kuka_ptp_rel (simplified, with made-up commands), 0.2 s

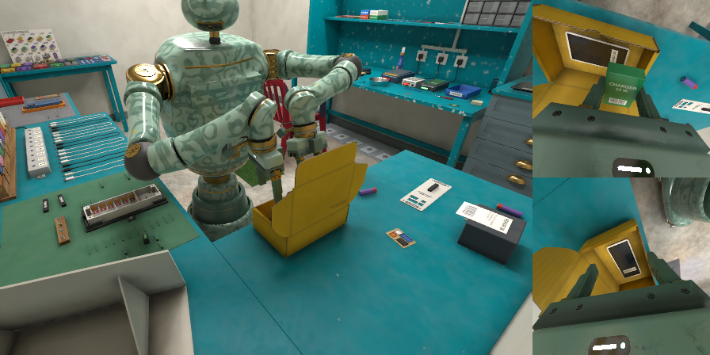R joints 76 27 -56 100 122 -136 36, 518 -113 150, 7 11 -99, -97 22 -4, 86. L joints 105 19 -99 101 103 -95 112, 524 39 133, 31 0 -95, 2 100 0, 51. Torso joints 272. Base. Camera 1009 -506 578, -67 52 -53, 62 79 -1

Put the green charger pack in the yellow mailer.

R: PTP_REL {A1 -3.27, A2 9.01, A3 6.39, A4 5.96, A5 -0.33, A6 3.55, A7 0.84}
L: PTP_REL {A1 -3.96, A2 -3.29, A3 -0.29, A4 -6.09, A5 -3.53, A6 2.38, A7 -3.11}
L: GRIP(48.5)
SET_torso({t1 -0.9})
